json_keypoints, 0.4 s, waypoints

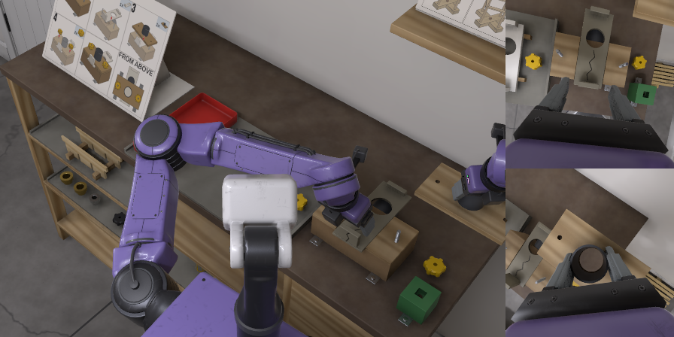R 664 -106 165, 35 30 -89, 65 -76 0, 58. L 471 68 148, 42 -4 -91, -9 -100 0, 74. Base. Camera -339 -262 1199, 56 39 -73, 58 -81 1
{"right": {"points": [621.2, -141.0, 271.7, 638.5, -75.8, 165.1, 688.6, -135.2, 165.3]}, "left": {"points": [420.7, 72.9, 256.3, 467.0, 21.6, 147.6, 475.7, 115.0, 147.7]}, "base": [0.0, 0.0, 0.000]}

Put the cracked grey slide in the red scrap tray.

{"right": {"points": [620.8, -141.1, 272.2, 641.4, -79.7, 165.7, 685.1, -131.3, 165.9]}, "left": {"points": [427.1, 72.3, 197.9, 473.5, 20.9, 89.3, 482.3, 114.3, 89.3]}}
